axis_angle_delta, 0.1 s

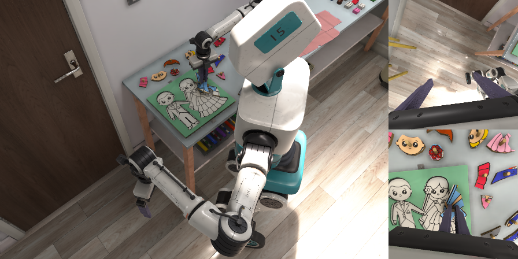R 376 -311 68, 0 -1 -100, -73 -69 1, 10. L 349 405 266, 0 0 -100, 0 -100 0, 128. Base. Camera 84 754 1304, 17 -52 -84, -96 -28 -2

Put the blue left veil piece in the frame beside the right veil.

right position: 1.8 5.8 0.0; rotation: 0.24 -0.12 0.96 2.6; gripper: 0.0
left position: 0.0 0.0 0.0; rotation: -0.96 -0.27 -0.10 0.1
